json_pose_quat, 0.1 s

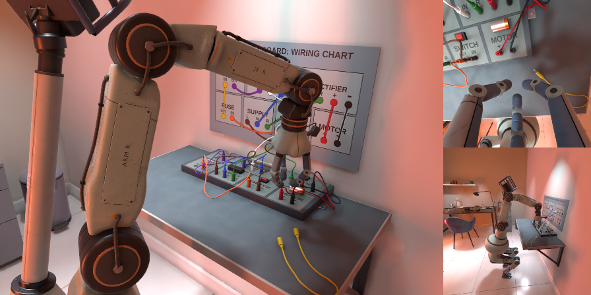R 411 -124 130, 8 9 -99, -65 -75 -12, 22, tips 0 -19 147, 16 9 147, -16 10 147. Base. Camera -260 -480 505, 71 61 -36, 65 -76 1
{"arm": {"position": [0.411, -0.124, 0.130], "rotation": [0.058, -0.936, 0.347, -0.024], "gripper": 0.022, "thumb": [0.000, -0.019, 0.147], "index": [0.016, 0.009, 0.147], "middle": [-0.016, 0.010, 0.147]}, "base": [0.000, 0.000, 0.000]}

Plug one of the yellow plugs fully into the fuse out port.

{"arm": {"position": [0.389, -0.166, 0.107], "rotation": [0.072, -0.912, 0.403, -0.034], "thumb": [0.000, -0.020, 0.147], "middle": [-0.016, 0.009, 0.147]}}
